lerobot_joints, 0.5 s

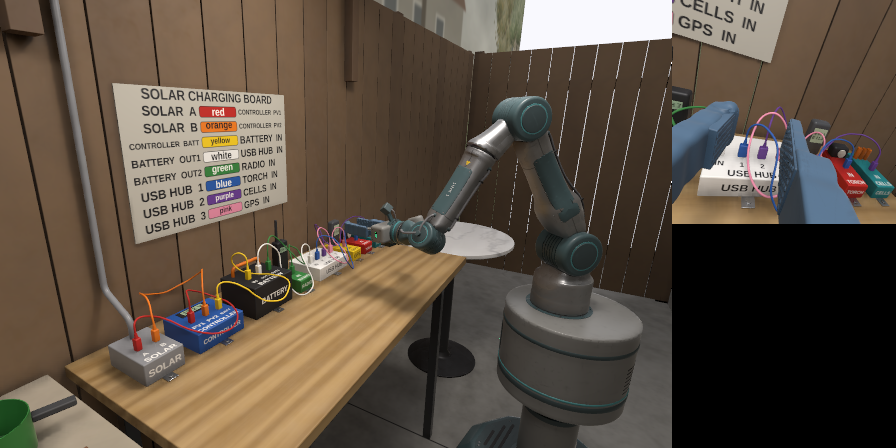R joints -53 23 125 -116 71 -29, 538 315 195, 99 -10 -5, -10 -99 2, 40. Torso joints 26. Base. Camera -176 1206 513, 65 -71 -27, -74 -67 0
{"j1.pos": -52.5, "j2.pos": 23.4, "j3.pos": 125.2, "j4.pos": -116.3, "j5.pos": 71.5, "j6.pos": -29.2, "grip.pos": 45, "t1.pos": 25.7, "forward.pos": 0.0, "left.pos": 0.0, "turn_left.pos": 0.0}

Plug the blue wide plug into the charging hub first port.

{"done": true}
